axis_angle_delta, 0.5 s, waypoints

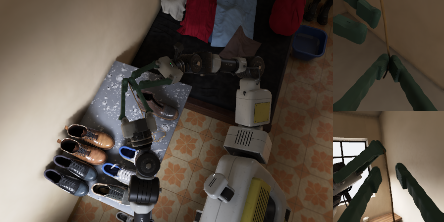R 609 -192 833, 45 76 47, 86 -50 0, 27. L 614 -146 896, 53 -75 41, 73 64 24, 1. Camera 352 135 1540, 17 -34 -93, -93 -38 -4

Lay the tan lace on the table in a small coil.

right position: 1.1 2.5 1.5; rotation: -0.74 0.61 -0.28 0.1; gripper: 2.1
left position: 0.0 0.0 0.0; gripper: 0.0
